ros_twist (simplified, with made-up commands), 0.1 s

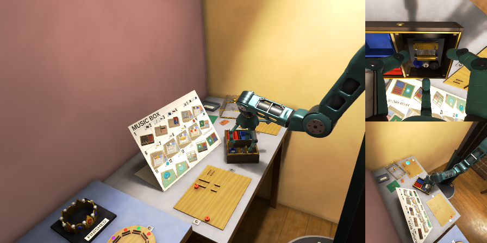R 285 -379 70, 15 -6 -99, 76 65 8, 75, tips 0 -43 152, 45 26 152, -37 21 152. Base. Camera 727 496 734, -17 -86 -48, -96 25 -10

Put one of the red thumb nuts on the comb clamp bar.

twist: {linear: {x: 0.001, y: -0.001, z: 0.030}, angular: {x: 0.00, y: 0.00, z: 0.00}}
gripper: {position: 0.070}
thumb: {thumb_x: 0.000, thumb_y: 0.000, thumb_z: 0.000}
index: {index_x: 0.000, index_y: 0.000, index_z: 0.000}
middle: {middle_x: 0.000, middle_y: 0.000, middle_z: 0.000}
cmd_vel: {linear: {x: 0.000, y: 0.000}, angular: {z: 0.00}}
